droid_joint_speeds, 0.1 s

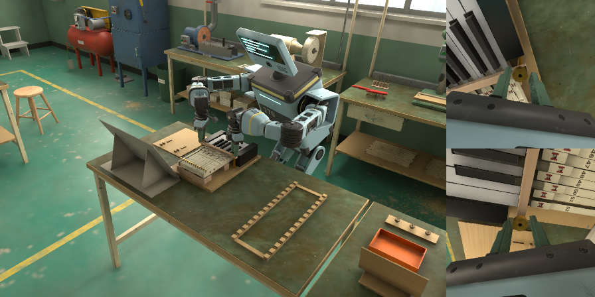R joints 112 33 -85 99 -93 94 -63, 511 -141 117, 0 0 -100, 78 62 0, 33. L joints 118 27 -91 109 91 -89 64, 448 80 117, 0 0 -100, 30 95 0, 33. Torso joints 411. Base. Camera 1375 1306 1032, -49 -71 -50, -83 56 1

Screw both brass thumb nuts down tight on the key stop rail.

[0.04, 0.00, -0.08, 0.00, 0.03, -0.05, -2.21, 0.70, 0.00, 0.00, -0.02, -0.01, 0.00, 0.02, 2.21, 0.70, 0.002, 0.000, 0.000, 0.00]
